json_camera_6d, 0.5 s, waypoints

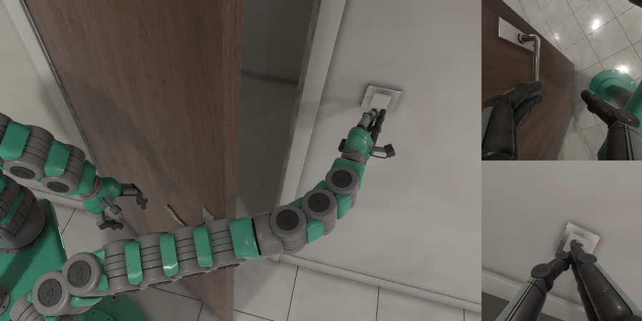R 328 -121 1078, 44 -77 45, 41 63 67, 0, tips 0 17 141, 12 21 158, -12 21 158. L -280 135 1107, 38 49 79, -68 72 -13, 59, tips 0 39 145, 12 -37 146, -12 -37 147. Camera 2098, 2 -56 -83
{"right": {"position": [0.328, -0.121, 1.078], "rotation": [0.798, 0.111, -0.592, 0.407, 0.626, 0.666], "gripper": 0.000, "thumb": [0.000, 0.017, 0.141], "index": [0.012, 0.021, 0.158], "middle": [-0.012, 0.021, 0.158]}, "left": {"position": [-0.280, 0.135, 1.107], "rotation": [0.631, 0.486, -0.605, -0.679, 0.722, -0.128], "gripper": 0.059, "thumb": [0.000, 0.039, 0.145], "index": [0.012, -0.037, 0.146], "middle": [-0.012, -0.037, 0.147]}}

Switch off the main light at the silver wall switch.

{"right": {"position": [0.340, -0.152, 1.093], "rotation": [0.799, 0.107, -0.592, 0.396, 0.646, 0.652], "gripper": 0.000, "thumb": [0.000, 0.033, 0.126], "index": [0.012, 0.015, 0.157], "middle": [-0.012, 0.015, 0.157]}, "left": {"position": [-0.280, 0.135, 1.107], "rotation": [0.631, 0.486, -0.605, -0.679, 0.722, -0.128], "gripper": 0.059, "thumb": [0.000, 0.039, 0.145], "index": [0.012, -0.038, 0.146], "middle": [-0.012, -0.037, 0.147]}}
